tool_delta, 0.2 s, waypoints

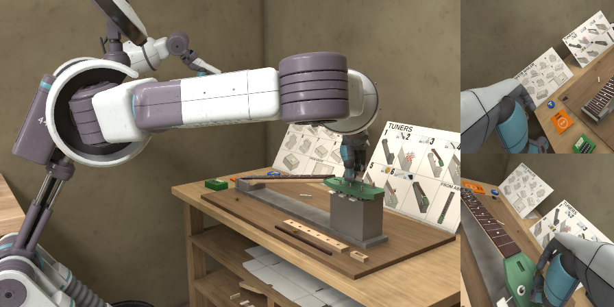R 340 399 1316, 1 100 -2, 49 2 87, 4, tips 24 41 133, 26 76 135, 8 54 88. L -81 214 1880, 1 100 0, -94 1 -35, 42, tips 22 -16 147, 21 -101 148, 9 -55 93. Base. Camera 566, -1 23 97, 100 4 0

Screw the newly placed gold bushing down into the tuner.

R501502499498501469496t500505500i501495500m500500505 L500500500t499499500i500500500m500500499 B500500500
